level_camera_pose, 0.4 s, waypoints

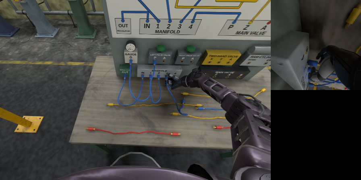R 187 578 475, -81 6 59, -4 99 -16, 17, tips 14 18 91, 14 60 92, 5 36 62, -9 34 55, -18 33 50. Base. Head 2 56. Camera 1446, 0 83 56, 100 0 0
R547645369419506559496599484017t500500500i500500500m500500500r500500500l500500500 B500500500 E500500

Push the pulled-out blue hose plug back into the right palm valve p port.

R546644369420506559496599484008t500505500i501491500m501500500r500500501
